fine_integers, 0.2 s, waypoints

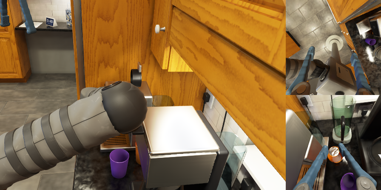R 605 -122 157, 74 -21 -64, -28 -96 0, 35. L 288 256 487, 0 0 -100, 45 -89 0, 124. Camera 157 -681 723, 53 69 -50, 82 -57 8
60486,-12173,15663,27160,-3812,12713,3542,28765,25611,48693,30543,7301,-37,12400

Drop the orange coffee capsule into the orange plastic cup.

60780,-12319,14777,27205,-3826,12691,2966,28753,25613,48696,30541,7300,-45,12400
